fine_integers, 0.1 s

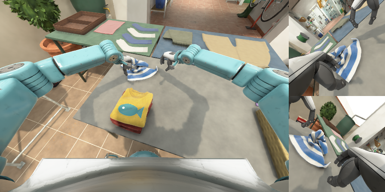R 678 -135 904, 21 10 -97, 87 43 24, 44, tips 15 17 124, 21 76 125, 4 77 125. L 631 107 901, 0 0 -100, -96 27 -1, 40, tips 15 -20 124, 21 -75 125, 4 -75 125. Base. Head 0 56. Camera 147 0 1332, 56 0 -83, 0 -100 0
67834,-13509,90444,15897,25419,3072,4412,1539,1746,12414,2096,7644,12544,422,7673,12516,63082,10651,90116,-19023,24993,-99,3978,1469,-1981,12428,2091,-7452,12542,401,-7465,12541,0,0,0,13,9792

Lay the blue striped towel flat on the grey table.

68545,-13517,90246,15997,25266,3067,4454,1552,1715,12416,2092,7650,12541,426,7728,12510,63185,10761,89816,-19218,24781,-40,3990,1485,-1964,12428,2087,-7459,12539,405,-7473,12537,-10,-8,-1,30,9767
